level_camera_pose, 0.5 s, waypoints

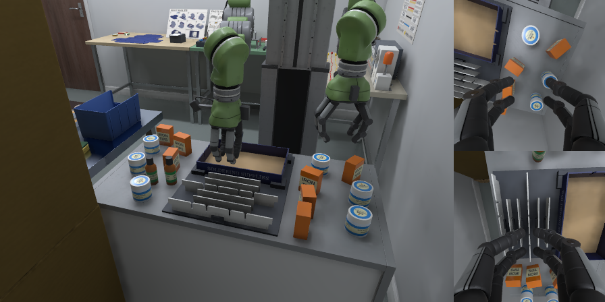R -1 385 654, 0 100 0, 30 0 95, 12, tips 18 -14 146, 18 14 146, -18 14 147, -18 -13 147. L 277 340 677, 0 100 0, 100 0 -3, 52, tips 18 34 146, 18 -34 146, -18 -34 146, -18 34 147. Base. Camera 522, 0 50 87, 100 1 0
R500596414500600500530500595012t500500500i500500500m500500500r500500500 L569585419500600500600500497052t500500500i500500500m500500500r500500500 B500500500

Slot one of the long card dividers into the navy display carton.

R500616414500600500529500596012t500501500 L569603420500600500600500497052
